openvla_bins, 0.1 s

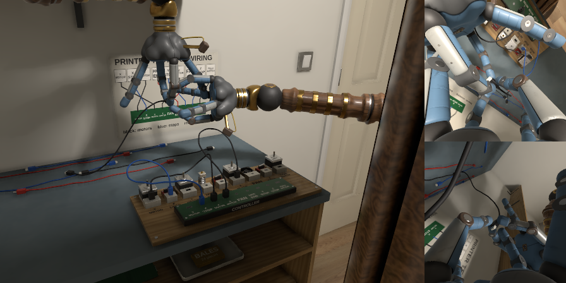R -109 -119 870, -99 5 -14, 1 -93 -37, 24, tips 0 -22 178, 146 0 157, 0 21 178, -145 0 158. L -126 -123 860, 0 93 37, 46 33 -82, 10, tips 0 15 179, 115 0 177, 3 -15 179, -124 0 174. Base. Camera 451, 1 -93 -37

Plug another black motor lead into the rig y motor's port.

129 129 128 128 128 128 23 128 130 128 128 128 128 128 126 128 128 128 128 128 128 128 128 128 128 0 128 128 128 128 128 128 128 128 128 128 128 128 128 128 128
